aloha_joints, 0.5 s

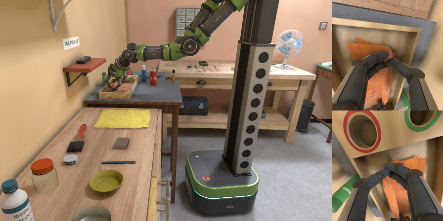R joints -7 28 62 156 47 34, 729 -182 879, 14 -4 -99, -95 29 -14, 0, tips 0 -3 142, 12 4 144, -12 7 146. L joints -19 35 49 -19 -31 -157, 760 18 883, 26 -3 -97, 96 -12 26, 0, tips 0 6 143, 12 -7 145, -12 -6 145. Torso joints 699. Base. Camera 596 1343 1280, -12 -92 -38, -99 12 2
[-0.327, 0.608, 0.862, -0.327, -0.537, -2.743, 0.00, 0.000, 0.006, 0.143, 0.012, -0.007, 0.145, -0.012, -0.006, 0.145, -0.124, 0.489, 1.090, 2.717, 0.828, 0.593, 0.00, 0.000, -0.003, 0.142, 0.012, 0.004, 0.144, -0.012, 0.007, 0.146, 0.699, 0.000, 0.000, 0.000]

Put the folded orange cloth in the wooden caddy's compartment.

[-0.327, 0.608, 0.860, -0.327, -0.536, -2.742, 0.00, 0.000, -0.004, 0.138, 0.012, 0.003, 0.141, -0.012, 0.001, 0.142, -0.129, 0.456, 1.136, 2.718, 0.842, 0.592, 0.00, 0.000, 0.007, 0.138, 0.012, -0.002, 0.142, -0.012, -0.003, 0.142, 0.699, 0.000, 0.000, 0.000]
